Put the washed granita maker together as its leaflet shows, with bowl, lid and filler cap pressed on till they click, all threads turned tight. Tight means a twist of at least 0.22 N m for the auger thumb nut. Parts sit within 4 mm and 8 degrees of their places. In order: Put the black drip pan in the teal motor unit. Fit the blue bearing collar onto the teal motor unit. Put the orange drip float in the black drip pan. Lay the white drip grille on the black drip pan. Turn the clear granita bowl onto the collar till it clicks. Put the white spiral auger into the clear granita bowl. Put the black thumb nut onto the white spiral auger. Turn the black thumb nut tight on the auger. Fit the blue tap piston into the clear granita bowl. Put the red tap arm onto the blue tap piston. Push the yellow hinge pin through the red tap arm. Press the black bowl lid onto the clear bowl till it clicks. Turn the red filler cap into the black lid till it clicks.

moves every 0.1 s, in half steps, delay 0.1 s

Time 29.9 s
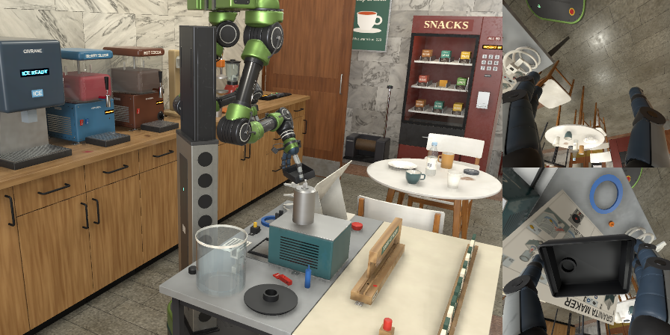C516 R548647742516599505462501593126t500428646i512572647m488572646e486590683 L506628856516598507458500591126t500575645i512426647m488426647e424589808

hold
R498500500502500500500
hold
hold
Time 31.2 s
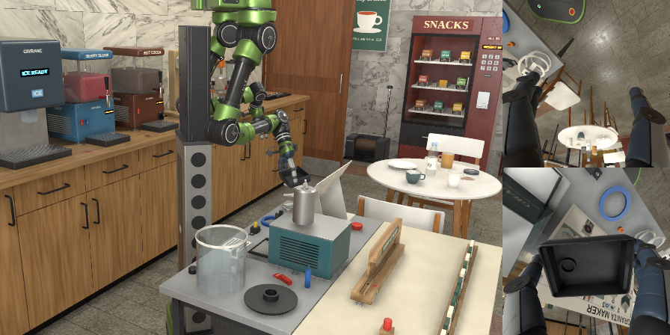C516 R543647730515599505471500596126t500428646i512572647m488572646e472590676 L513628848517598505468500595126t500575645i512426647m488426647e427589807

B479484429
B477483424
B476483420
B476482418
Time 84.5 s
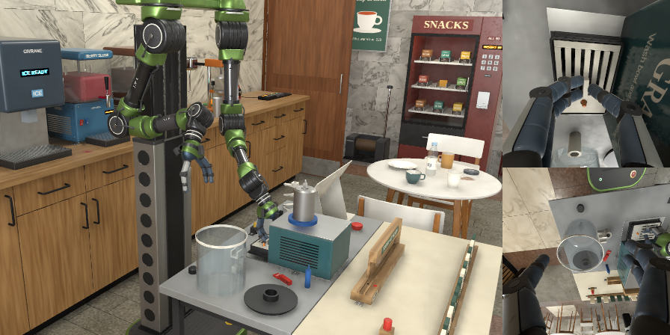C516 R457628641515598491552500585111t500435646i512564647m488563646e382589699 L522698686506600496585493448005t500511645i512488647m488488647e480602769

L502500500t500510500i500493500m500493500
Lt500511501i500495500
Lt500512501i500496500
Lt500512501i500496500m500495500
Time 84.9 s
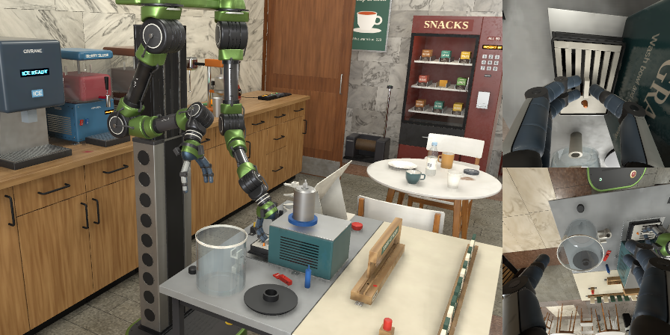C516 R456628641515598491552500585111t500435646i512564647m488563646e382589699 L521699686506600496585493448013t500514644i512484646m488484646e480602769

R504502499 L507492497t500512501i500496501m500495501
R519518485502504502500 L507472495501498506500t500511501
R533538469503508507500 L506450499501494506500t500510501i500499501m500499501
R553562450507514509500 L504446513499484508500m500501500
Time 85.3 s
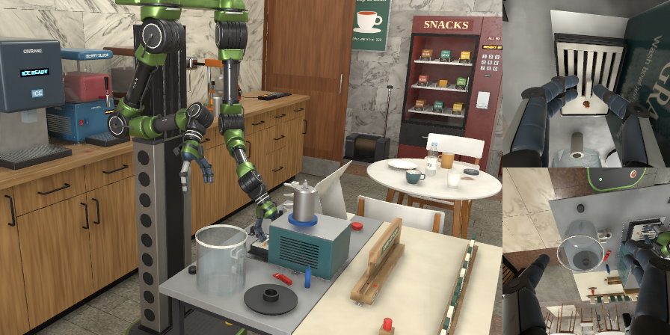C516 R457629640515598491552500585111t500435646i512564647m488563646e383590699 L521698687506600497585493448022t500519645i512480647m488480646e480602770

R567580436508516511500 L500452536497472508500i500501500
R575590425510518514500 L496454576494454509500
R577590426510518514500 L498440611492440511500t500510500i500495500m500495500
R570582432508518511500 L499424632494430509500t500515499i500486500m500486500
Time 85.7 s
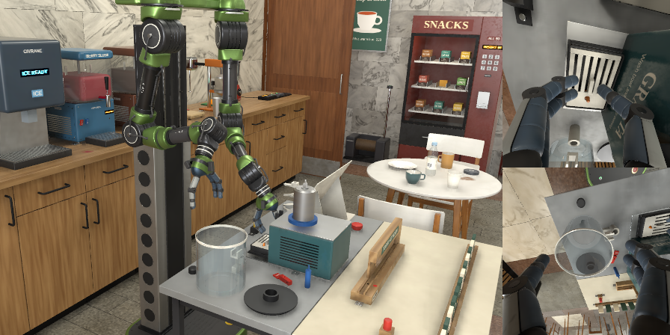C516 R466641631509599495559499581111t500435646i512564647m488563646e400597693 L521690692503600496591495460029t500526646i512480647m488480647e478602777

R560570443507516509500 L502406636497426506500t500509500i500486500
R544556455505512509500 L505390631498424502500t500503500m500490500
R532542465503510507500 L508382627498422500500t500498500
R520526477 L510382625498422500500
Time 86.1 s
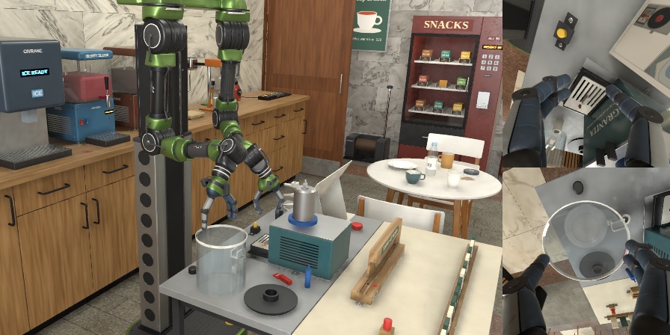C516 R476653621502600499566499575111t500435646i512564647m488563646e417601683 L521678710501600493600499494052t500538645i512469647m488469647e470599794

L512382626498422500500
L511384628496424497500
L511384630497424495500
L511384630495424495500
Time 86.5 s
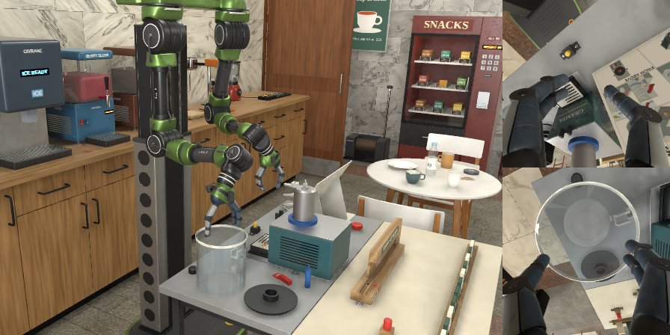C516 R480657617500600500569500573111t500435646i512564647m488563646e421602680 L524657733504600492591500542052t500536645i512466647m488466647e461595804

L510386625495424495500
L510396613495430495500
L508410599497440495500
L507430578497452495500
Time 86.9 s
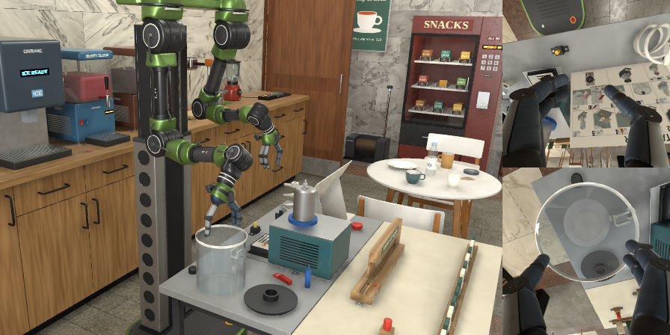C516 R480657617500600500569500573111t500435646i512564647m488563646e421602680 L526639753510599491566501575052t500536645i512466647m488466647e447591805

L505448558499464496500
L502470535
hold
hold
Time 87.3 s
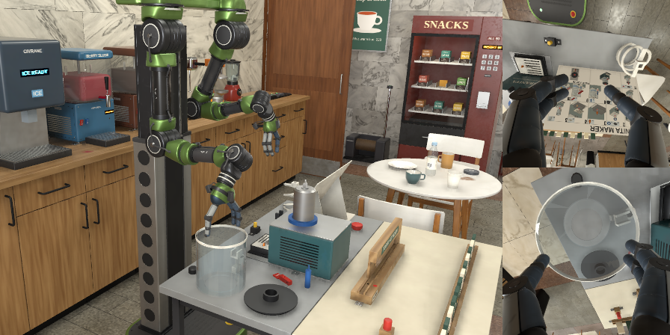C516 R480657617500600500569500573111t500435646i512564647m488563646e421602680 L527629764514599491547501588052t500536645i512466647m488466647e440590799

hold
L500498502
hold
R496508501
R491526505500502500500
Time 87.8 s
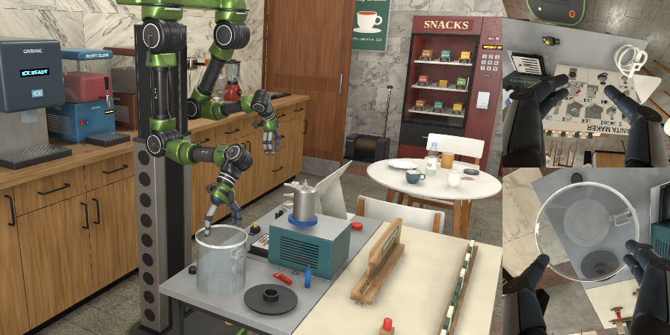C516 R480657617500600500569500573111t500435646i512564647m488563646e421602680 L527628765514599492546500589052t500536645i512466647m488466647e440590799

R489542506500504500500
R491550505
R495550503
R498546502
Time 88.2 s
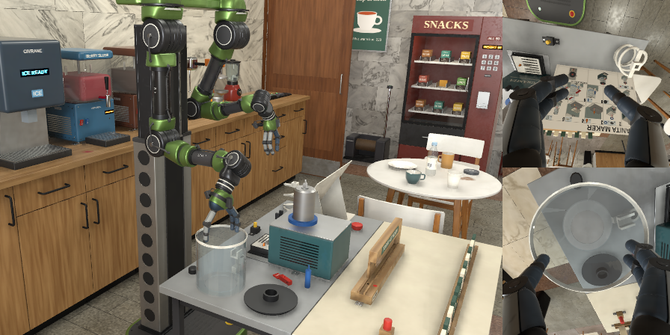C516 R478664618500600500570500572111t500435646i512564647m488563646e421602680 L527628765514599492546500589052t500536645i512466647m488466647e440590799

R498536502t500492500i500508500m500509500
Rt500483496i500517496m500517496
Rt500476490i500523490m500524490
Rt500469481i500527485m500527485
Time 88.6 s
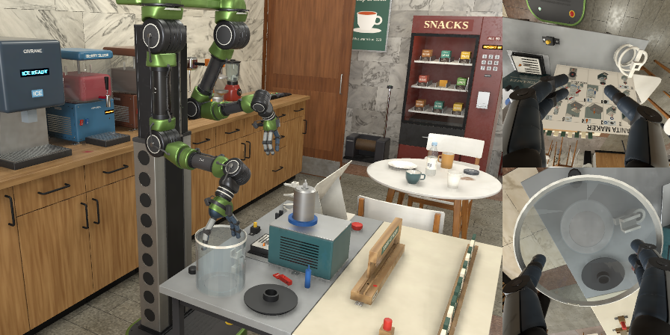C516 R478669618500600500570500572126t500427645i512574646m488574645e421602680 L527628765514599492546500589052t500536645i512466647m488466647e440590799

Rt500462473i500533479m500532480
Rt500457468i500536476m500537476
Rt500453462i500541471m500540472
Rt500450455i500545465m500545465
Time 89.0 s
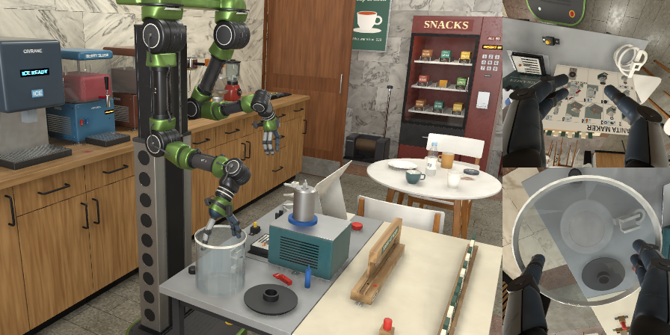C516 R478669618500600499570501572126t500428646i512574645m488574646e421602680 L527628765514599492546500589052t500536645i512466647m488466647e440590799

Rt500448452i500549458m500548458
Ri500551452m500549454
R500502502i500553446m500552448
Ri500554443m500553444
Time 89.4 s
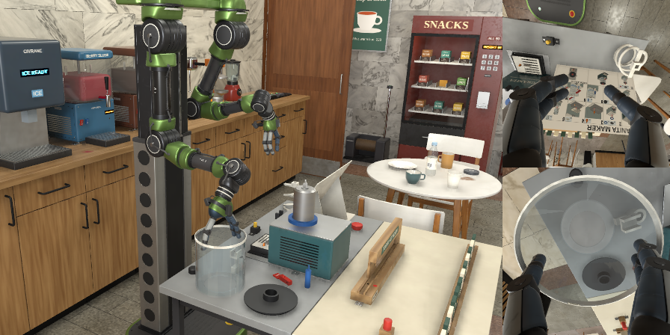C516 R478669618499600499570501572126t500429647i512576646m488576646e421602680 L527628765514599492546500589052t500536645i512466647m488466647e440590799

hold
hold
Rm500552444
hold
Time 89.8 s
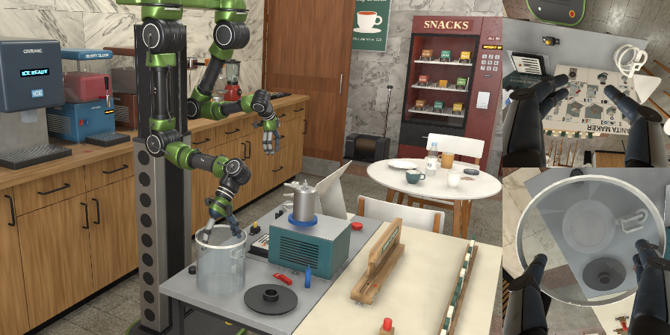C516 R478669618498600498570502572126t500431647i512577645m488578645e421602680 L527628765514599492546500589052t500536645i512466647m488466647e440590799

hold
Rm500551444
Rm500551444
Rm500551444
Rm500551444
Rm500551444
Rm500551444
Rm500551444
Rm500551444
Rm500551444
Rm500551444
Rm500551444
Rm500551444
Rm500551444
Rm500551444
Rm500551444
Rm500551444
Rm500551444
Rm500551444
Rm500551444
Rm500551444
Rm500551444
Rm500551444
Rm500551444
Rm500551444
Ri500551444m500551444
Rm500551444
Rm500551444
Rm500551444
Rm500551444
Rm500551444
Rm500551444
Rm500551444
Rm500551444
Rm500551444
Rm500551444
Rm500551444
Rm500551444
Rm500551444
Rm500551444
Ri500551444m500551444
Rm500551444
Rm500551444
Rm500551444
Rm500551444
Rm500551444
Rm500551444
R502482502m500551444
R502456502m500551444
R508424503503494496500
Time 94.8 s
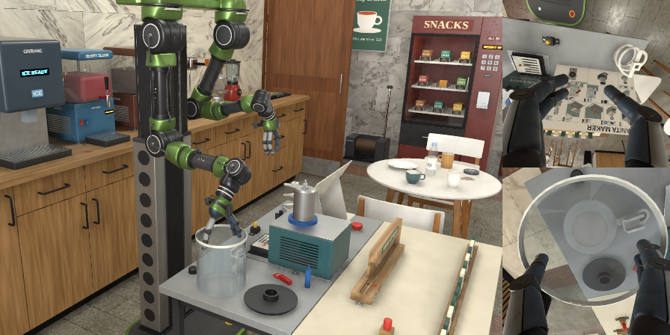C516 R478668618498600499570502572126t500434648i512580644m488580644e421602680 L527628765514599492546500589052t500536645i512466647m488466647e440590799

R513402508503484496500t500442452
R527392519500470498500t500440449i500547446
R540388529500460498500
R555388535498454498500
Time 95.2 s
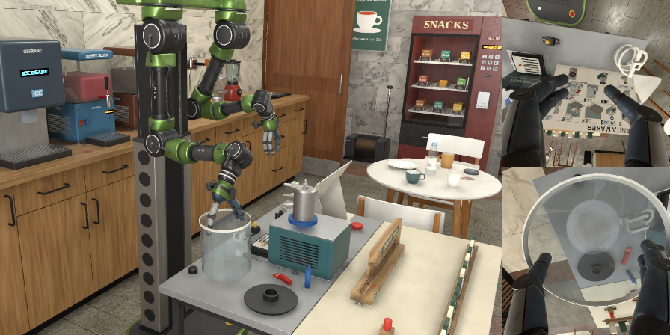C516 R481653620500600499562501579126t500437650i512583642m488583642e420602681 L527628765514599492546500589052t500536645i512466647m488466647e440590799

R562390541500454498500m500546447
R566394541500454498500
R568396544500454498500
R570396544499454496500
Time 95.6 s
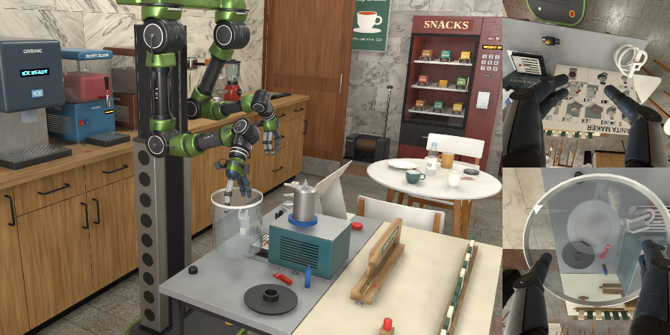C516 R492636626500600498538502592126t500438650i512584642m488584642e422602679 L527628765514599492546500589052t500536645i512466647m488466647e440590799

R569396546499454496500
R569396546501454496500
R569396546501454496500
R569396546501454496500
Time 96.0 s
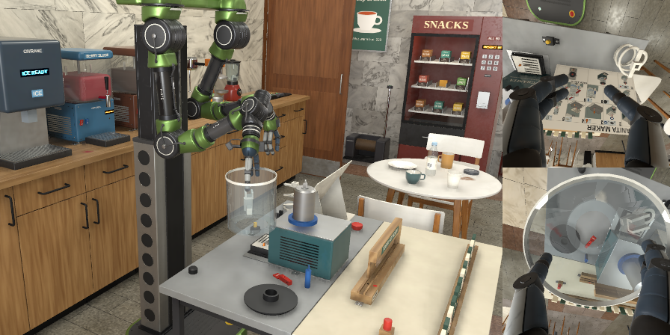C516 R503619633502600497512503599126t500438650i512584642m488584642e429602676 L527628765514599492546500589052t500536645i512466647m488466647e440590799

R569396546499456496500
R569398548501456496500
R569398548500454498500i500545447
R573402550500454498500
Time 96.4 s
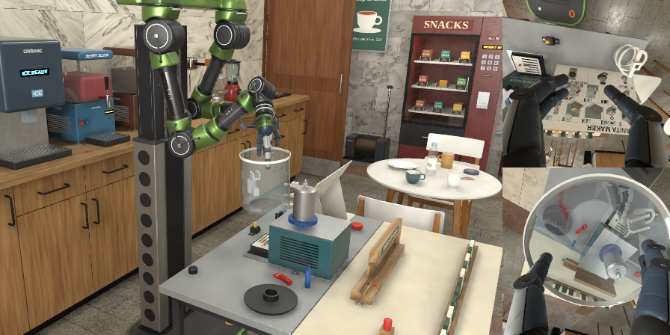C516 R516602641505600497486504599126t500438650i512584642m488584642e442600674 L528628765514599492546500589052t500536645i512466647m488466647e440590799

R576408553498452498500
R584420556498454498500
R591432562498454498500
R597452565498454500500
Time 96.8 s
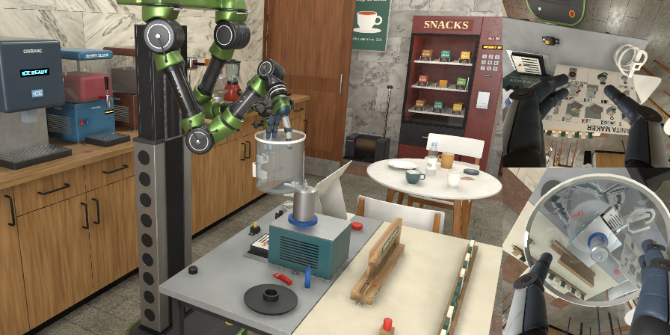C516 R529588649506600497460505591126t500438650i512584642m488584642e457596674 L528628765514599492546500589052t500536645i512466647m488466647e439590799

R600470569496456501500
R595488566495460503500
R585498561495466503500
R569504550498474502500
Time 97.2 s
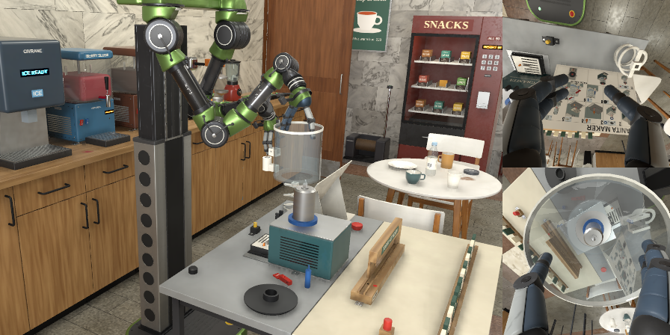C516 R546584660505600496438507578126t500438650i512584642m488585642e469590677 L528628765514599492546500589052t500536645i512466647m488466647e439590799

R551504537500480502500 L496498499
R531502523
R513498510500494500500
hold
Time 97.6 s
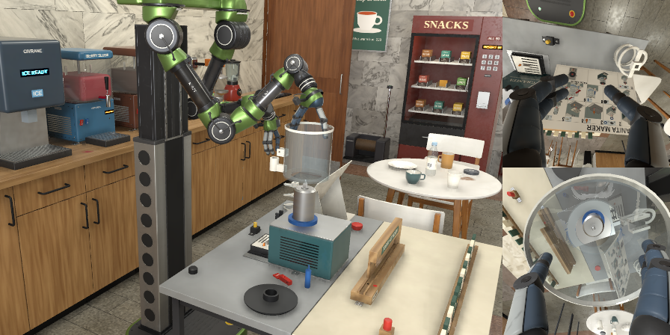C516 R555585666505600495430507571126t500438650i512584642m488585642e474587679 L528628765514599492546500589052t500536645i512466647m488466647e439589799

hold
R496496499502500500500
hold
hold
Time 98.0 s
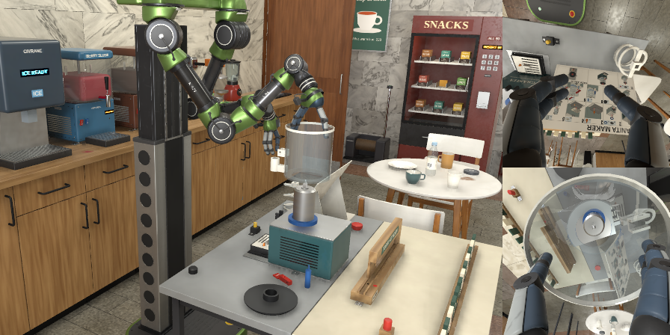C516 R555585666505600495429507571126t500438650i512584642m488585642e474587680 L527628765514599492546500589052t500536645i512466647m488466647e439589799

hold
hold
hold
hold
hold
hold
hold
hold
hold
hold
hold
hold
hold
hold
hold
Ri500545447
hold
hold
hold
Rm500545447
Rm500545447
Rm500545447
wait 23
R494514501500498502500
R492534501499498504500
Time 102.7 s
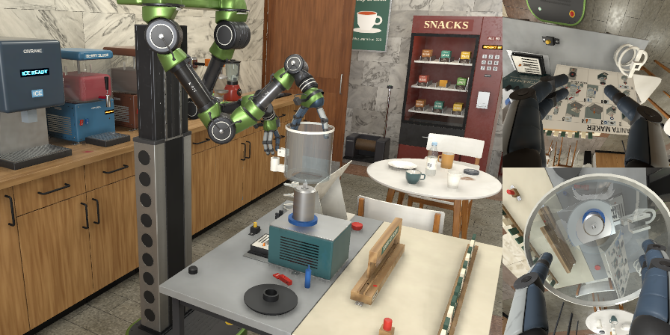C516 R555585666505600495429507571126t500438650i512585642m488585641e474587679 L528628765514599492546500589052t500536645i512466647m488466647e439590799

R492558501
R494570499
R494580499
R496582499
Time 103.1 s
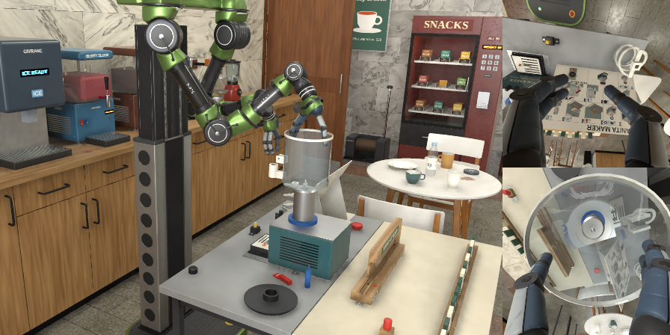C516 R555594666504600495429506570126t500438650i512585642m488585641e470590679 L528628765514599492546500589052t500536645i512466647m488466647e439590799

R496584499
R496584501
R496582501
R496576501
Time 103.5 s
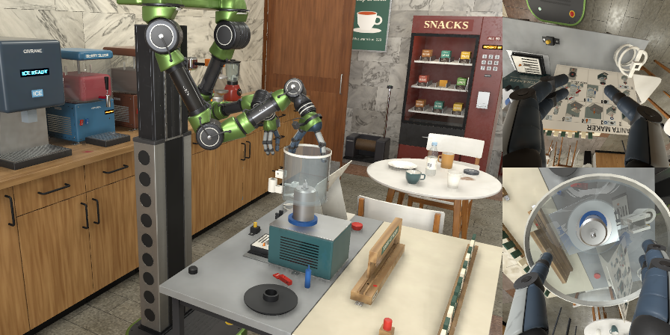C516 R555608666504600495429506570126t500438650i512585642m488585641e463593679 L528628765514599492546500589052t500536645i512466647m488466647e439590799

R496564501
R496550499
R496530499
hold
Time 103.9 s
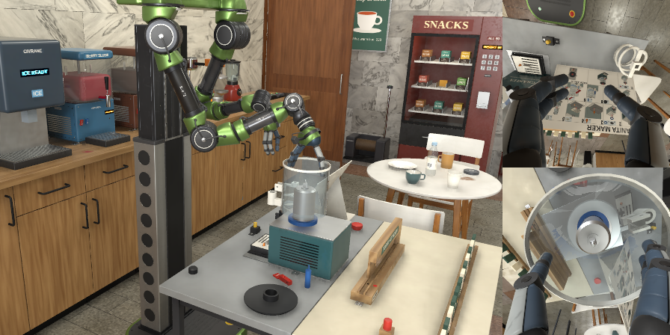C516 R554620666504600495429506570126t500438650i512585642m488585641e459595679 L528628765514599492546500589052t500536645i512466647m488466647e439590799

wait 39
Ri500545447
Ri500545447
Ri500545447
Ri500545447
Ri500545447
Ri500545447
Ri500544448m500544448
Rm500544448
Ri500544448m500544448
Rm500544448
Rm500544448
Rm500544448
Rm500544448
Ri500544448m500544448
Rm500544448
Rm500544448
Ri500544448m500544448
Rm500544448
Rm500544448
Ri500544448m500544448
Rm500544448
Rm500544448
Ri500544448m500544448
Rm500544448
Rm500544448
Ri500544448m500544448
Rm500544448
Rm500544448
Ri500544448m500544448
Rm500544448
Rm500544448
Ri500544448m500544448
Rm500544448
R496496501m500544448
R496500501i500544448m500544448
R496506501m500544448
